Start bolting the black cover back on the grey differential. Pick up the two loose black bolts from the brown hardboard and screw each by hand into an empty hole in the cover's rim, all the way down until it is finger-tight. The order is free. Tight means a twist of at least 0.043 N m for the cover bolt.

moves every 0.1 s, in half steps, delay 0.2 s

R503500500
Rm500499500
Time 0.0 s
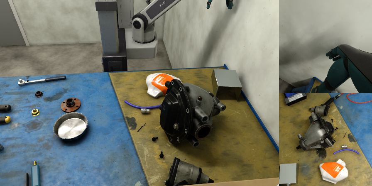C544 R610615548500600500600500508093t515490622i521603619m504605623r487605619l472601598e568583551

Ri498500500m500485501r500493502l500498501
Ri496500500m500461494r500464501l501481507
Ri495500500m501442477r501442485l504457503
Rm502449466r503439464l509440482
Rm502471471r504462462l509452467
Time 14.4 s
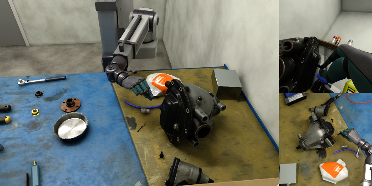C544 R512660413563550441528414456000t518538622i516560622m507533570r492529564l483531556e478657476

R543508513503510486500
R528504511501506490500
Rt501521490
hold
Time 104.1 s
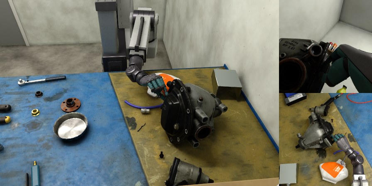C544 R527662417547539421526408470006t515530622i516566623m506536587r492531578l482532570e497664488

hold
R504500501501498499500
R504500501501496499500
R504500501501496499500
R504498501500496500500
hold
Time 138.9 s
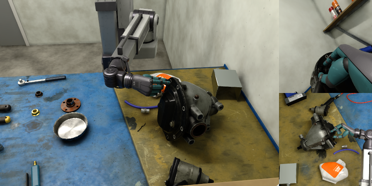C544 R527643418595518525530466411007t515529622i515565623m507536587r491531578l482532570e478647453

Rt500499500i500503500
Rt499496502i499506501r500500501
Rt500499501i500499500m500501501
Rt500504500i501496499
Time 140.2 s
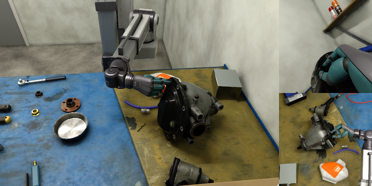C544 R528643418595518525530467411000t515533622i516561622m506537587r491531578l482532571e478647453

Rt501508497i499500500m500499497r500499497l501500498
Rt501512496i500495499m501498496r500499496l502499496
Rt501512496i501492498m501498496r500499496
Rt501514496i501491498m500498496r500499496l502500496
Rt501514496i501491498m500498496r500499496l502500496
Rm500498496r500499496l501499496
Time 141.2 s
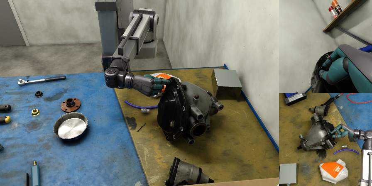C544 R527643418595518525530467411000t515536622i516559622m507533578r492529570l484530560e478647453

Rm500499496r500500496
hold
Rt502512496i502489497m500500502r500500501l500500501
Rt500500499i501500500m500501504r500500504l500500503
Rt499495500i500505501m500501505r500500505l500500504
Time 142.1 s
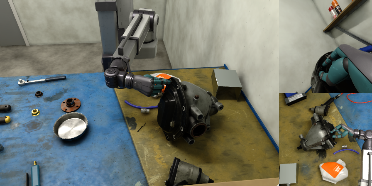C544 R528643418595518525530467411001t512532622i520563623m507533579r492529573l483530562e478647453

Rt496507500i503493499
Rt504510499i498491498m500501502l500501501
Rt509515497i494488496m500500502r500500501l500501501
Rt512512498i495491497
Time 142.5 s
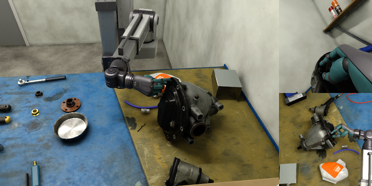C544 R528643418595518525530467411000t505536623i526555621m506535582r492530575l483531565e478647453

R501500501t510510497r500500501l500500501
Rt509511497i497492498
Rt509512496r500501501
Rt508513495i496491497m499499502
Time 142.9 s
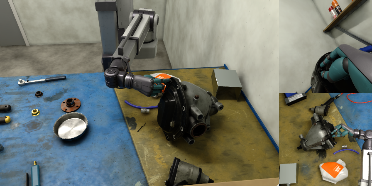C544 R527643418595518525530467411000t510536624i523556621m507536583r492530576l483531566e478647453

Rt509513494l500500501
Rt509514494i497489496
Ri498489496
hold
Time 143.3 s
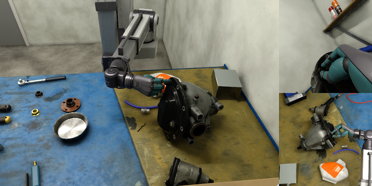C544 R528643418595518525530467411000t513536623i519558622m506535584r492531577l483531566e478647453

Rt501501499i499501500
Rt499498499i499503500r500500501
Rt499496499i499505501
Rt498497500i500504501
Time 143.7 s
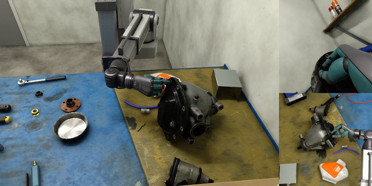C544 R527643418595518525530467411000t516534623i516560622m506535585r492531577l483531567e478647453

Rt494499500i505501501
Rt490503500i510497500
Rt489506500i511494499
Rt493507500i506494499
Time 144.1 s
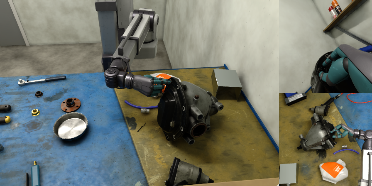C544 R528643418595518525530467411001t510532622i521563623m506535585r492531578l483531567e478647453

Rt501509499i500492498
Rt507513497i495489497
Rt510516496i494488496
Rt510511497i496492497
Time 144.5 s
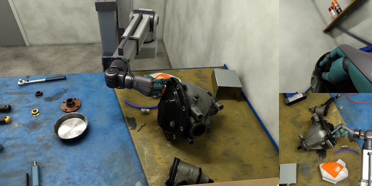C544 R528643418595518525530467411000t506536623i526555621m506536586r492531578l483531567e478647453

hold
Rt509511496i497492497
Rt509512496
Rt509513495i496490497m500499500
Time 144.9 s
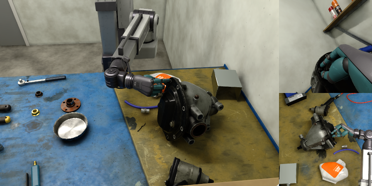C544 R528643418595518525530467411000t510536623i523556621m506536585r492531578l483531567e478647453

hold
Rt507514494i497488496
hold
Rt506515494
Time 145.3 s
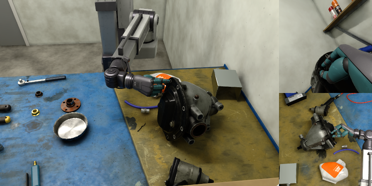C544 R527643418595518525530467411000t514536623i518558622m506535585r492531578l483531567e478647453

Rt501500499i500502500
Rt500497499i499505501
Rt499496499i499505501
Rt496498500i503503501
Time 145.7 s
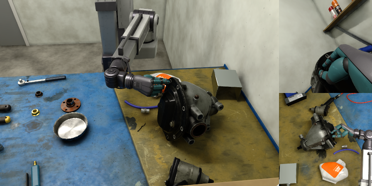C544 R527643418595518525530467411000t516534622i516561622m506535585r492531578l483531567e478647453

Rt491501500i508499501
Rt489505500i511496500
Rt490506500i509494499
Rt498508499i503493498
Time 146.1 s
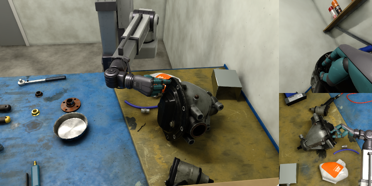C544 R527643418595518525530467411000t508533622i524562623m506535585r492531578l483531567e478647453

Rt505511498i497490497
Rt510515497i494488496
Rt511511498i495491497
Ri496492498
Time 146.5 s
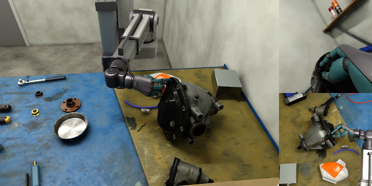C544 R528643418595518525530467411000t507537623i525555621m506537586r492531578l483531567e478647453

Rt509511497
Rt508512496i496491497
Rt508513495
Rt508513494i496490496
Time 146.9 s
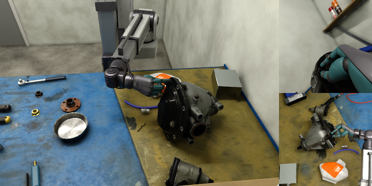C544 R527643418595518525530467411000t511536624i523556622m506536586r492531578l483531567e478647453

Rt508514494
hold
Rt506515494
Rt501500499i499501500
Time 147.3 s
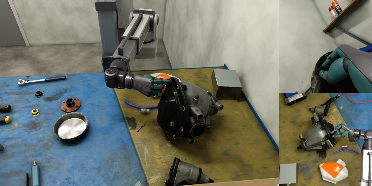C544 R527643418595518525530467411000t515536623i517558622m506535585r492531578l483531567e478647453

Rt500497499i498504501
Rt500496499i499505501
Rt498498500i501503501
Rt493500500i506500501
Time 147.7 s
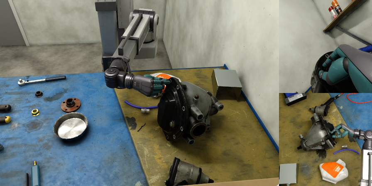C544 R527643418595518525530467411001t515533622i516562622m506535585r492531578l483531567e478647453

Rt489503500i510497500
Rt489506500i510494499
Rt494507500i505494499
Rt502510499i499492498
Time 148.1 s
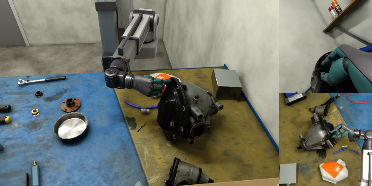C544 R527643418595518525530467411000t505534622i526560622m506535585r492531578l483531567e478647453

Rt509514497i495489496
Rt511516496i495488496
Rt510511497i496492497
hold
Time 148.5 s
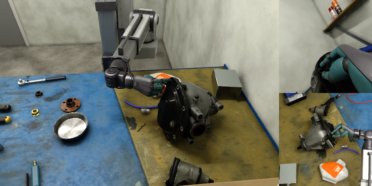C544 R528643418595518525530467411000t508537623i525555621m506537586r492531578l483531567e478647453

Rt509511496i496492497
Ri496491497
Rt509513495
Rt508514494i497489496
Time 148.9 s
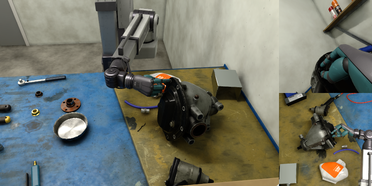C544 R527643418595518525530467411000t511536623i521557622m506536586r492531578l483531567e478647453

hold
hold
Rt505515494
Rt500499499i499502500
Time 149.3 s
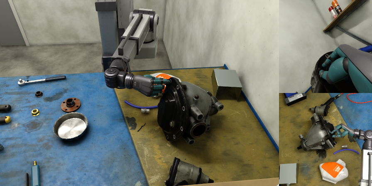C544 R528643418595518525530467411000t515536623i517559622m506535585r492531578l483531567e478647453

Rt500496499i499505501
Rt499496499
Rt495498500i504503501
Rt491502500i509498500
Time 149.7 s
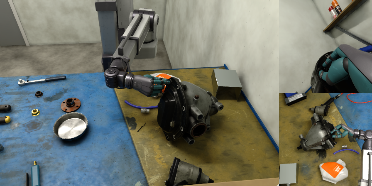C544 R527643418595518525530467411001t515533622i516563622m506535585r492531578l483531567e478647453

Rt489505500i511495499
Rt492507500i507494499
Rt499508500i501493499
Rt506512498i496490497
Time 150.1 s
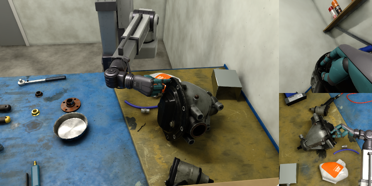C544 R527643418595518525530467411000t504535622i527559622m506535586r492531578l483531567e478647453

Rt510516497i494487496
Rt511511497i496491497
Ri496492497
R503500503t509511496
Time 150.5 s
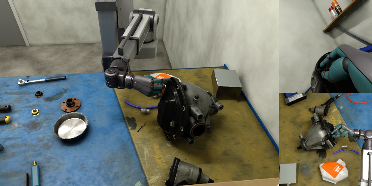C544 R528643418595518525530467411000t508537624i524555621m506537586r492531578l483531567e478647453

Rt508512496i496491497
Rt508513495
Rt508514494i497490496
hold
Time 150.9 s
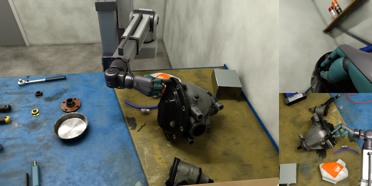C544 R528643418595518525530467411000t511536623i521557622m506536586r492531578l483531567e478647453

Rt507515494
Ri500488496
Rt501500499i498501500
Rt501497499i498504501
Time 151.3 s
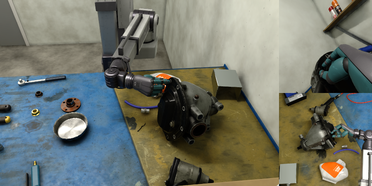C544 R528643418595518525530467411000t515536623i518558622m506535585r492531578l483531567e478647453

Rt500496499i499505501
Rt497498500i502503501
Rt492500500i507500501
Rt489504500i510496500
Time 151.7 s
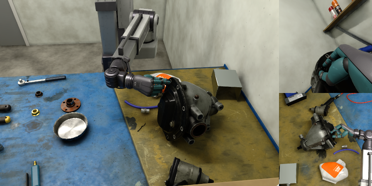C544 R528643418595518525530467411002t515532622i516563622m506535585r492531578l483531567e478647453

Rt490506500i510494499
Rt496507500i504493499
Rt504510499i498491498
Rt509515497i494488496
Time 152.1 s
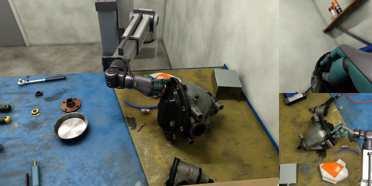C544 R528643418595518525530467411000t504535623i528558622m506536586r492531578l483531567e478647453

Rt512512498i495491497
Rt510511497
Ri497492497
Rt508512496i496491497
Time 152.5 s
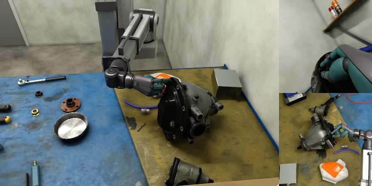C544 R528643418595518525530467411000t509536624i524556621m506537586r492531578l483531567e478647453

Rt508513495
Rt508513494i497489496
Rt508514494i498489496
Ri498488496
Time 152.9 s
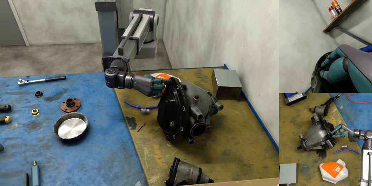C544 R528643418595518525530467411000t513536623i520558622m506536586r492531578l483531567e478647453

Rt506515494
Rt500501499i498501500
Rt499498499i499503500
Rt499496499i499505501
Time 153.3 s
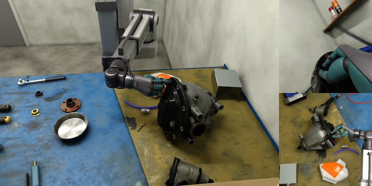C544 R528643418595518525530467411000t516535623i516559622m506535585r492531578l483531567e478647453

Rt498497499i500504501
Rt494499500i505501501
Rt490503500i510497500
Rt489506500i511494499
